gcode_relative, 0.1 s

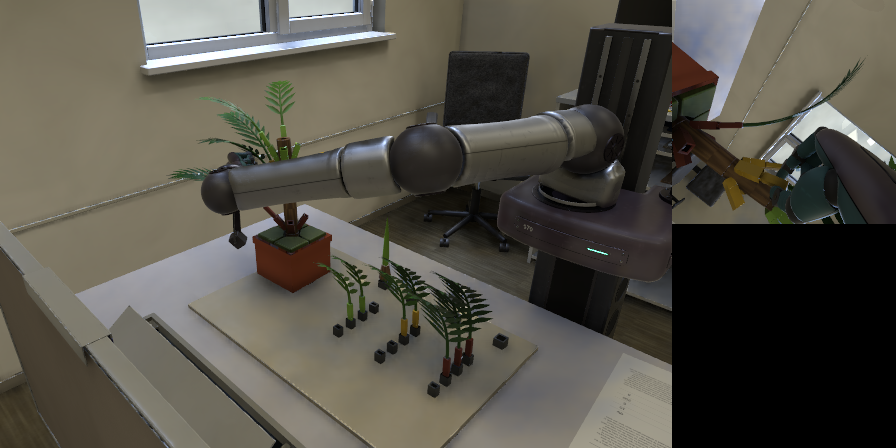R 334 -526 275, -99 -7 -11, 9 -98 -16, 1, tips 16 36 124, 16 58 125, 6 45 63, -10 43 56, -22 42 50. Base. Camera 969 297 673, -64 -63 -45, -70 71 -1

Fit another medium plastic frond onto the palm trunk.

G91 G1 X0.0 Y0.0 Z0.0 A0.0 B0.0 C0.0 S0.0
M100 (thumb) 0.0 -3.6 1.0
M100 (index) -0.5 3.6 1.0
